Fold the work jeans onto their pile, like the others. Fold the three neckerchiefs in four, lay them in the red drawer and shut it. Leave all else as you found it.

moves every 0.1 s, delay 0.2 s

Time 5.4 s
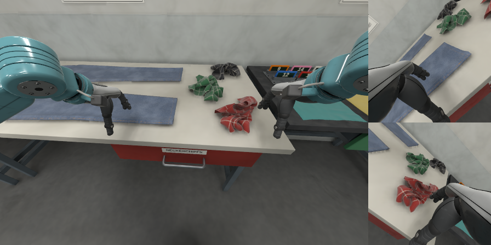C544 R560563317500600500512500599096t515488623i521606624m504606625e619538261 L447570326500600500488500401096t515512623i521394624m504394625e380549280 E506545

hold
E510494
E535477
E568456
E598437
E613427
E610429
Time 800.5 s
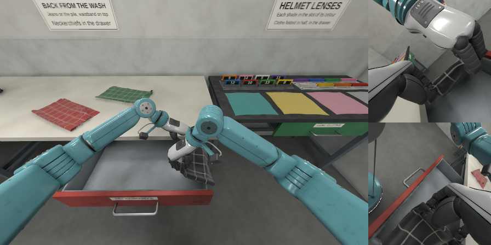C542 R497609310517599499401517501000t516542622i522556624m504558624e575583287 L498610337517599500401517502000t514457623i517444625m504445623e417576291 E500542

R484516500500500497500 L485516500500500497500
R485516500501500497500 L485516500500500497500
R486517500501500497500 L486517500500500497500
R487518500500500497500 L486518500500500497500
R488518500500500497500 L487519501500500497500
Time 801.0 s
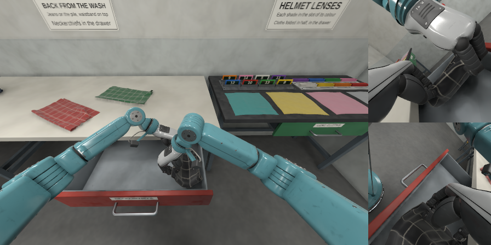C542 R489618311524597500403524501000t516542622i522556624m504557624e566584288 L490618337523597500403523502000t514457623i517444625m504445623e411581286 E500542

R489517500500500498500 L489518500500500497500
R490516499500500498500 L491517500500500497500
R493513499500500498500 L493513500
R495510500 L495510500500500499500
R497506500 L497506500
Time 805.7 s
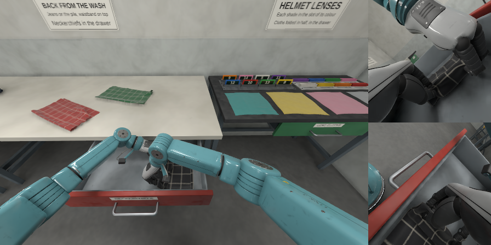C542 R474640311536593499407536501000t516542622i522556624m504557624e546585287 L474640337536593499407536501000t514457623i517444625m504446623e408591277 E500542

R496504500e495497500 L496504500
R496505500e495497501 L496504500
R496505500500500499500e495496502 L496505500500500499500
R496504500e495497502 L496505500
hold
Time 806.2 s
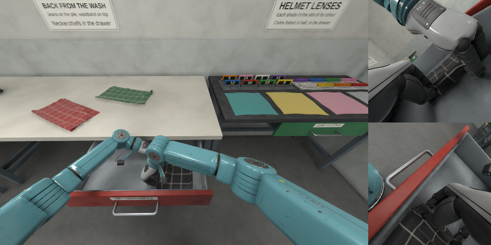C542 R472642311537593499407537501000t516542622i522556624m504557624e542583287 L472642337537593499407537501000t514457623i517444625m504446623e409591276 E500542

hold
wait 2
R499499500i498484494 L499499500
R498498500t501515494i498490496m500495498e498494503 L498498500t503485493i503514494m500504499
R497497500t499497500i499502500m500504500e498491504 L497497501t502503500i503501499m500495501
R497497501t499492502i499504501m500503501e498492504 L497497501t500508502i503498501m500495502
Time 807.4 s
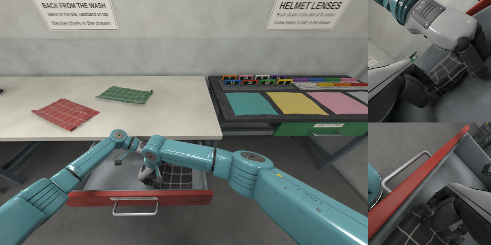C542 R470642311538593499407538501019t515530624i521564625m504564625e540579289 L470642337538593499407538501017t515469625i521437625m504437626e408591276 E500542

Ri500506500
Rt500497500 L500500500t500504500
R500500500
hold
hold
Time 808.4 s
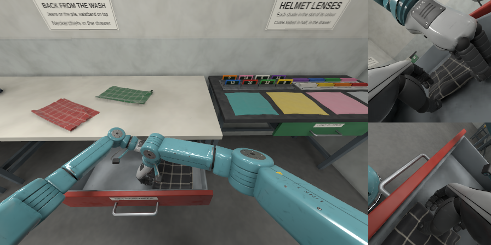C542 R468639311536593499407536501041t515519624i521575625m504575625e540577291 L469638337536593499407536501041t515481625i521425625m504425625e406590276 E500542

R496479500500500508500t500498500i500502500m500502500e514490508 L496478500500500509500t500502500i500498500m500498500
R496478500500500509500e516488509 L497478500500500509500
R497478500500500510500t500498500i500502500m500502500e516487508 L496478500500500509500t500502500i500498500m500498500
R497480500500500510500e515492505 L497479500500500509500
R497483500500500509500t500498500 L497482500500500509500i500499500m500499500
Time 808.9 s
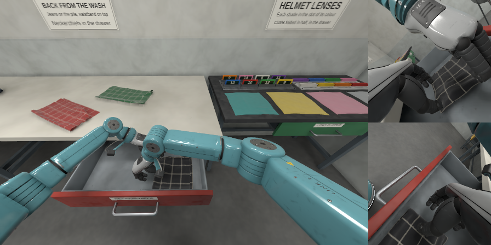C542 R465628311524597500403524501046t515516624i521578625m504578625e546571295 L466628337523597500403523501046t515484625i521422625m504422625e400584277 E500542

R498487500500500507500 L498487500500500507500
R499489500500500505500 L498489500500500505500
R499494500
hold
L500500500
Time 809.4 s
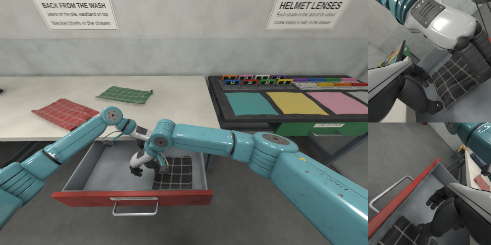C542 R464619311509600500400509501049t515514624i521579625m504579625e553569296 L464619337509600500400509501049t515485625i521421625m504421626e398578280 E500542

R500500500
hold
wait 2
R500495500e499501496 L500495500e503498500
R500487500e498498491 L500486500e507494497
R500479499e496492488 L500478499e510488496
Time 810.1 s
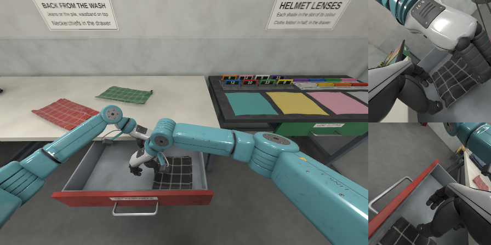C542 R463619311509600500400509501049t515514624i521579625m504579625e553569296 L464619337509600500400509501049t515485625i521421625m504421626e398577281 E500542

R500473499e495488487 L500473499e511484496
R500473500e495485488 L500474500e511482496
R500476500e496483489 L500476500e510481497
R500479500e496483490 L500478500e509481497
R500480500e496484490 L500480500e509481497
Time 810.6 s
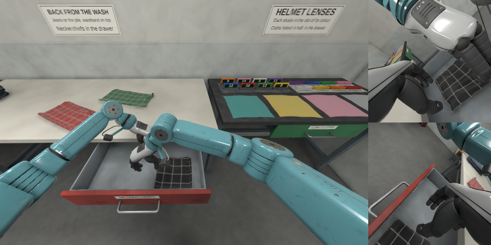C542 R464617315509600500400509501050t515514624i521579625m504579625e550573295 L464617341509600500400509501049t515485625i521421625m504421626e404579283 E500542

R500479500e495484490 L500480500e510481497
R500481500e495485489 L500481500e510481497
R500486500e494487488 L501487500e511483496
Re495496490 L500495501e510491498
Le506500499
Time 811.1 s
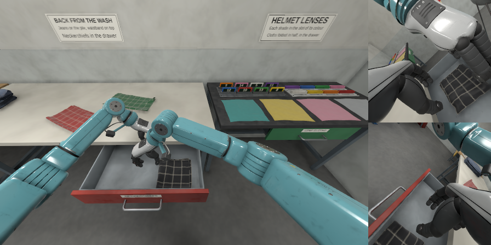C542 R464617320509600500400509501050t515514624i521579625m504579625e548577294 L464617346509600500400509501049t515485625i521421625m504421626e407582286 E500542

hold
hold
hold
R500499500
B501501500
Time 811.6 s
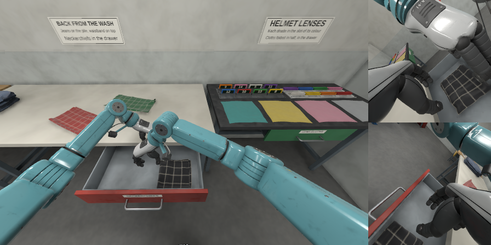C542 R464620321509600500400509501050t515514624i521579625m504579625e547579293 L464620347509600500400509501049t515485625i521421625m504421626e410584286 E500542

B501504499
B502510498
R499500500 B503516496
B503521495
B504526494
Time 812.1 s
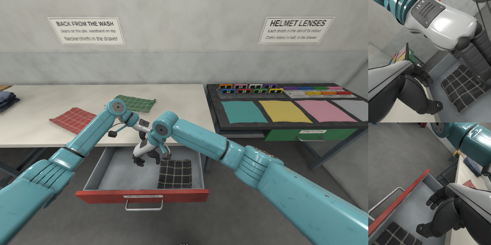C542 R463619321509600500400509501050t515514624i521579625m504579625e547579293 L464619347509600500400509501049t515485625i521421625m504421626e409584286 E500542

B505531493
B506535492
B507540491
B508545490
B509549489
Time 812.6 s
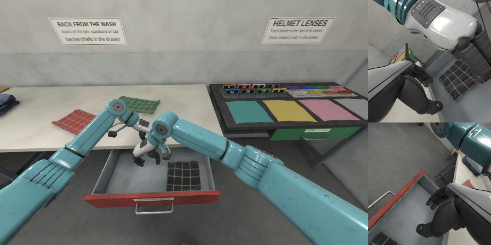C542 R464620321509600500400509501050t515514624i521579625m504579625e545579293 L464619347509600500400509501049t515485625i521421625m504421626e408584287 E500542

B510552488
B510556487
B511560486
B511563486
B512565485
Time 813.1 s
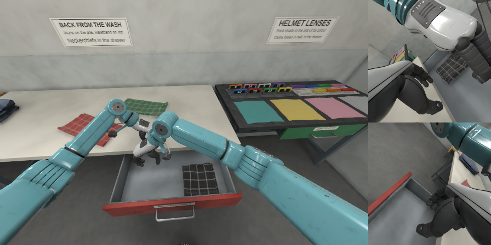C542 R463620321509600500400509501050t515514624i521579625m504579625e547579293 L464619347509600500400509501049t515485625i521421625m504421626e410584286 E500542

B512567485
B513569484
B513570484
B513572484
B513572484
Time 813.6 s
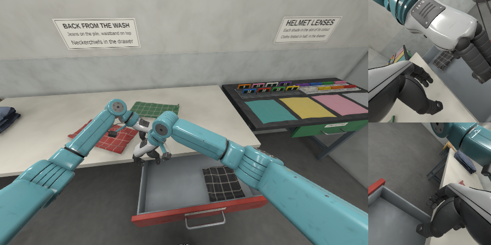C542 R463619321509600500400509501050t515514624i521579625m504579625e547579293 L464619347509600500400509501049t515485625i521421625m504421626e410584286 E500542

B513573483
B513573483
B513572483
B513571484
B513570484
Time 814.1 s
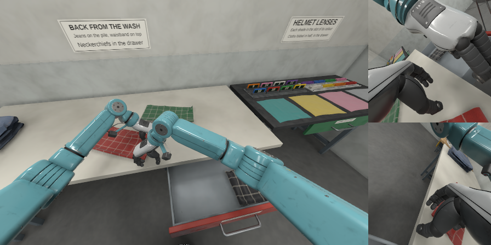C542 R464620321509600500400509501050t515514624i521579625m504579625e547579293 L464619347509600500400509501049t515485625i521421625m504421626e410584286 E500542

B513568484
B512566485
B511563486
B511560486
B511557487
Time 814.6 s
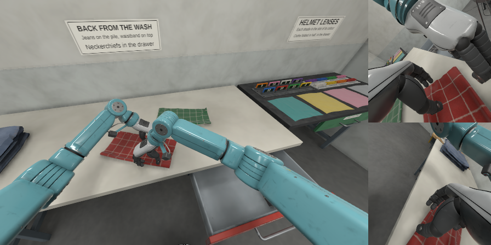C542 R464620321509600500400509501050t515514624i521579625m504579625e547579293 L464619347509600500400509501049t515485625i521421625m504421626e410584286 E500542

B510554488
B509551489
B508547489
B507542490
B506537491
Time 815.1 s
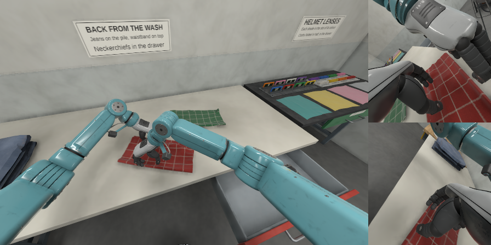C542 R464620321509600500400509501050t515514624i521579625m504579625e545579293 L464619347509600500400509501049t515485625i521421625m504421626e408584287 E500542

B506532493
B505527494
B504522495
B503517496
B502512497
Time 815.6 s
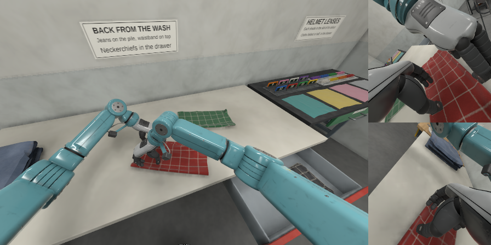C542 R464620321509600500400509501050t515514624i521579625m504579625e547579293 L464620347509600500400509501049t515485625i521421625m504421626e410584286 E500542

B501507498
hold
hold
hold
hold
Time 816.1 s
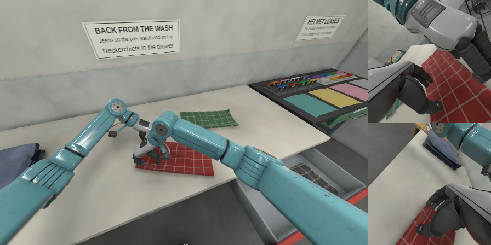C542 R464620321509600500400509501050t515514624i521579625m504579625e547579293 L464619347509600500400509501049t515485625i521421625m504421626e410584286 E500542

hold
R506501502i500501500m500501500e508498503 L506501501t500501500i500499500m500499500
R513503504500501501500t501498500i500502500m500502500e517496505 L514503503500501501500t500502500i500498500m500498500
R519504506500502502500e523500503 L521505504500502502500
R523505506500502503500t500498500i500502500m500502500e525504499 L524505505500502503500t501502500i500498500m500498500
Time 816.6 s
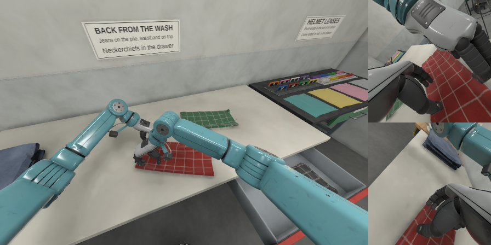C542 R465620321509600500400509502050t515514624i521579625m504579625e548579294 L466620347509600500400509501050t515485625i521421625m504421626e411584286 E500542

R524506506500502503500 L526505505500502503500t501502500
R525506507500502503500t500498500i500502500m500502500 L526505505500502503500t500502500i500498500m500498500
R525506507499502502500 L526506505500503502500t500502500
R524505507499502502500t500498500i500502500m500502500 L526506505501503502500t500502500i500498500m500498500
R522505507500502502500 L525505505501502502500
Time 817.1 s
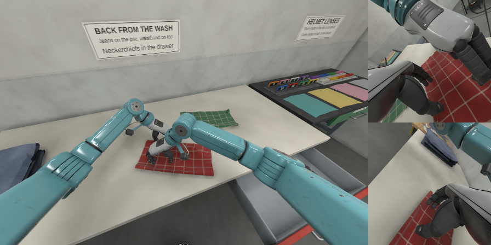C542 R477623325504600500400504505055t515512624i521582625m504582625e561581293 L478623350504600499400504505055t515488625i521418625m504418625e420582291 E500542

R520505506500502502500t500498500i500502500 L522504504500501503500t500502500i500498500
R516504504500501502500m500501500 L517503504500501502500m500499500
R512503503500501501500t500499500 L513503503
R507501502
R502500501 L502501500
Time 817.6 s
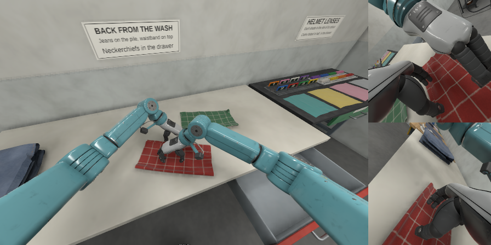C542 R487625327500600500400500508060t515509624i522584625m504584625e570583290 L489625352500600500400500508059t515491625i521416625m504416625e432579295 E500542

R500500500500500500500 L500500500500501500500
hold
hold
hold
hold
